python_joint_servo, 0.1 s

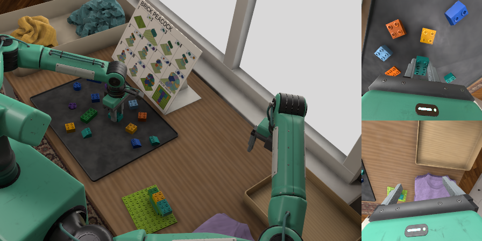R joints 104 57 -88 85 -83 104 -151, 624 -416 279, -1 0 -100, 0 -100 0, 110. L joints 86 36 -97 92 86 -81 -27, 629 179 45, 1 0 -100, -99 -11 -1, 30. Torso joints 531. Camera -204 -578 1225, 60 34 -73, 58 -81 10
right.servo_j([1.820, 0.994, -1.540, 1.490, -1.451, 1.820, -2.628])
right.gripper.move(0.110)
left.servo_j([1.509, 0.634, -1.694, 1.608, 1.505, -1.409, -0.479])
left.gripper.move(0.030)
torso.move(0.531)

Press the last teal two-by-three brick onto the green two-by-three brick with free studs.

left.servo_j([1.530, 0.585, -1.673, 1.677, 1.514, -1.447, -0.443])
left.gripper.move(0.002)
